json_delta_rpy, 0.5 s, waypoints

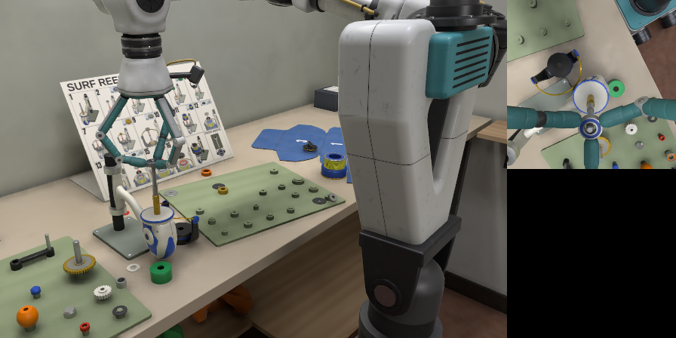R 400 155 172, 0 -1 -100, -49 87 0, 20, tips 0 -18 167, 14 7 167, -14 8 167. Camera -204 550 486, 63 -67 -39, -73 -69 1

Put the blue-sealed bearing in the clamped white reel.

{"arm": {"position": {"x": 0.0, "y": 0.0, "z": -57.0}, "rotation": {"roll": 0.0, "pitch": -0.1, "yaw": 0.0}, "grip": 0.03, "thumb": {"thumb_x": 0.0, "thumb_y": 1.4, "thumb_z": -0.5}, "index": {"index_x": -2.7, "index_y": -0.5, "index_z": -1.3}, "middle": {"middle_x": 2.7, "middle_y": -0.8, "middle_z": -1.4}}}
